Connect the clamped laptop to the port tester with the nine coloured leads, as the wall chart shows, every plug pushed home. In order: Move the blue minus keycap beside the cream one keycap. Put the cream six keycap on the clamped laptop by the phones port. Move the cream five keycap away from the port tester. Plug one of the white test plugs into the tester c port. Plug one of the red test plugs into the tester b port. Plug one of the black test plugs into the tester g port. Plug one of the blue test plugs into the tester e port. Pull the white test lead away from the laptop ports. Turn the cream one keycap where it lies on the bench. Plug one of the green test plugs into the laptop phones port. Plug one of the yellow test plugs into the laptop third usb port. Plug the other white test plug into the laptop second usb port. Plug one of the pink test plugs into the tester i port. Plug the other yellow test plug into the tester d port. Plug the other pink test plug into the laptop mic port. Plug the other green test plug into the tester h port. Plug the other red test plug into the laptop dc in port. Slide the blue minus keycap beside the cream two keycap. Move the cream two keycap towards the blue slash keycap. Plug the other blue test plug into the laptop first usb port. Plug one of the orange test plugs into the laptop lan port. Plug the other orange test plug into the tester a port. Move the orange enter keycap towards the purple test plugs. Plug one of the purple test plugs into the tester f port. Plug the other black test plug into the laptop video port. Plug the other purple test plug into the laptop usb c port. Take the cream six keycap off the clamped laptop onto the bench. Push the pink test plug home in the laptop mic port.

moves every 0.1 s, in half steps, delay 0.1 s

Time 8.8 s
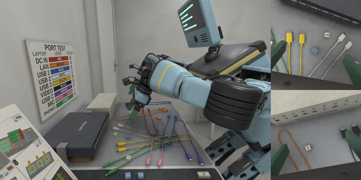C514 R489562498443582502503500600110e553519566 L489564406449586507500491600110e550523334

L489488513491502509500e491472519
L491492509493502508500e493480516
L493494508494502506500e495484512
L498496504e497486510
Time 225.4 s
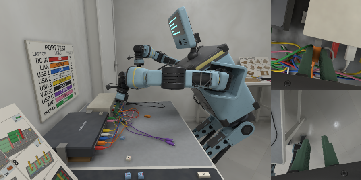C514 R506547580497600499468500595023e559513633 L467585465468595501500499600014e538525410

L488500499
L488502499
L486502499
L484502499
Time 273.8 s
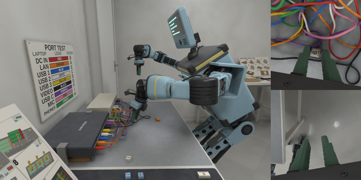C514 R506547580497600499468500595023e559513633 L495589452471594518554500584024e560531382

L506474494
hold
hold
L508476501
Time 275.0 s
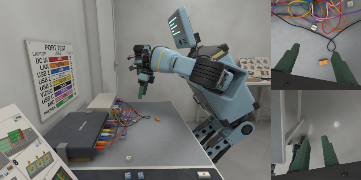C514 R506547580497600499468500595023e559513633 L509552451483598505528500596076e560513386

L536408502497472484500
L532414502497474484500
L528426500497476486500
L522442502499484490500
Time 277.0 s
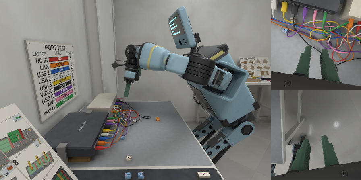C514 R506547580497600499468500595023e559513633 L482555437474597500502500600019e555516389

L431570483501500516500
L443570490499500512500
L454564497
L466552500500500504500
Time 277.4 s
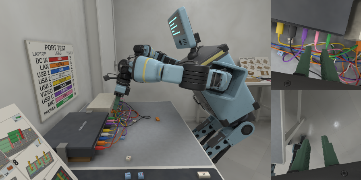C514 R506547580497600499468500595023e559513633 L469570434467594500502500600019e551523392

L478538500
L488520501
hold
L500500500
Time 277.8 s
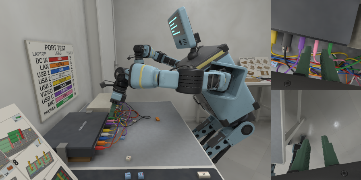C514 R506547580497600499468500595023e559513633 L466575434466594500502500600019e549525393

hold
hold
L500506500
L498514500
L496522502
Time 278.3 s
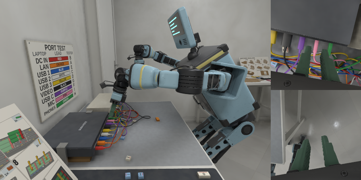C514 R506547580497600499468500595023e559513633 L466577434466594500501500600019e549526393

L494526502
L492528501500498500500
L494528500e494504506
L496520500
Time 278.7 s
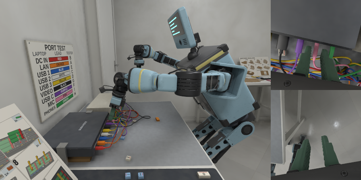C514 R506547580497600499468500595023e559513633 L465583435466594500500500600019e548528394

L496510502
L498506502
L500502500
hold
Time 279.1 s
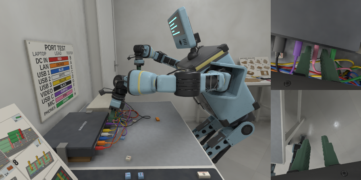C514 R506547580497600499468500595023e559513633 L464585435466594500500500600019e548528394

L500500500502500500481
hold
hold
hold
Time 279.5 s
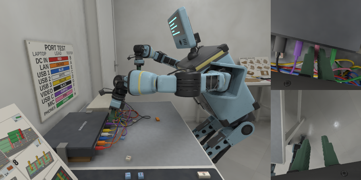C514 R506547580497600499468500595023e559513633 L464585435466594500500500600008e548528394

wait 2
L498500500
L494500502
L488500501
L484500501
L484502501500500502500
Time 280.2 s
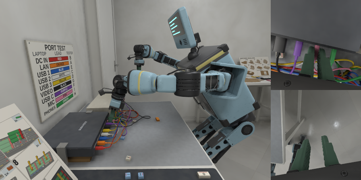C514 R506547580497600499468500595023e559513633 L464585435467594500500500600008e547529395

hold
hold
L482502501500500506500
L480502501499500508510
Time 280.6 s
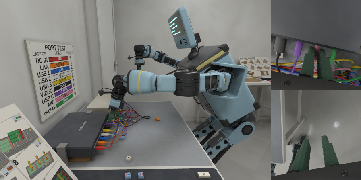C514 R507547580497600499468500595023e559513633 L464585435467595500500500600008e547529395

L480502501501500508507
hold
hold
L488502501
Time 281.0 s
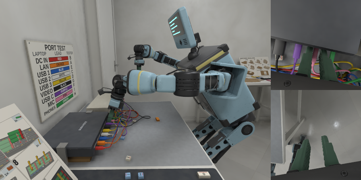C514 R506547580497600499468500595023e559513633 L463584435465594500501500600014e547529395

L490490501
L492472501
L500448502
L514428501
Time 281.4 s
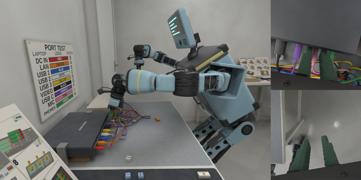C514 R506547580497600499468500595023e559513633 L463580435466594500501500600015e547527395

L538426503500500498500
L556432506501500490540e521464485
L566434509501500488540e523460486
L573438511499500486540
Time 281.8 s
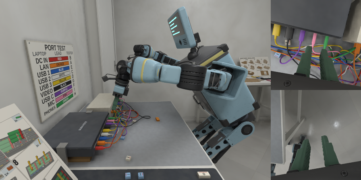C514 R506547580497600499468500595023e559513633 L474564436470595501501500600031e552519391

L577442513499500484540
L577442513499500484540
L575442513499500486540
L577440513501500486533
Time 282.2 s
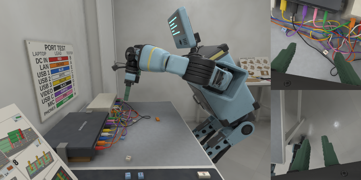C514 R506547580497600499468500595023e559513633 L490551439479598500501500600089e557514389

L577440513501500486500e521472493
L575442515499502486500e518466499
L571446513499502486500
L563452510501500486500
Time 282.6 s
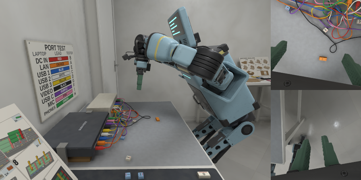C514 R506547580497600499468500595023e559513633 L507538442489599500502500600108e561508388

L548464507
L534474506500500496500
L518486503
L506496502
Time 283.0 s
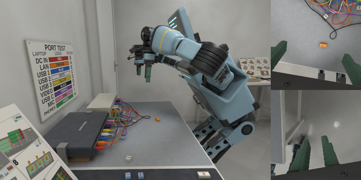C514 R506547580497600499468500595023e559513633 L515532444492600500502500600108e563506387

hold
hold
hold
hold
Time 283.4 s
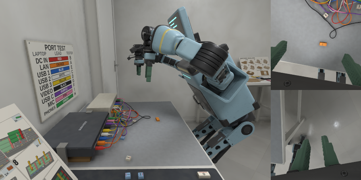C514 R506547580497600499468500595023e559513633 L515532444493600501502500600108e563506387

hold
hold
hold
hold
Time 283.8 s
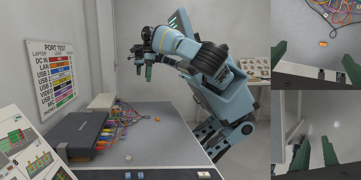C514 R506547580497600499468500595023e559513633 L515532444493600501502500600108e563506387

done
